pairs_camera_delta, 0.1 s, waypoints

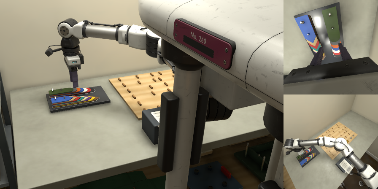R -279 -53 1296, -1 89 46, -37 -43 83, 50. Base. Camera 620, 1 -89 -45

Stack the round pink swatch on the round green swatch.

position x=+110 y=+1 z=+0 rotation rx=-0.7 ry=-0.2 rz=-0.4 | base forward=+0 left=+0 turn_left=+0.0
